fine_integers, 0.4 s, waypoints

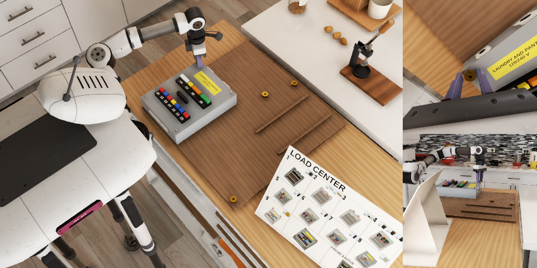R 685 220 94, 0 1 -100, -45 -89 -1, 34. Base. Camera -8 -806 1476, 30 45 -84, 78 -62 -6
68469,21955,9432,-30500,7256,82,3351,0,0,0

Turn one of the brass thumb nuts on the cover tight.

68482,21934,9446,-30383,-7928,41,3350,14,1,-1
